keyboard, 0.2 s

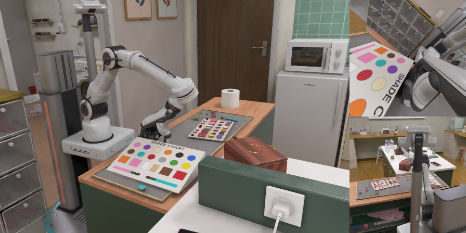R -101 519 1094, 0 100 0, -90 0 43, 7, tips 25 45 153, 25 87 156, 9 61 101, -14 57 89, -30 56 81. Base. Camera 535, -1 33 95, 100 4 0

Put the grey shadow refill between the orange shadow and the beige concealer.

> d15 r12 w10 q4 x7 thumb 0 1 0 index 0 -1 0 middle 0 0 -2 ring 0 0 -3 little 0 0 -2
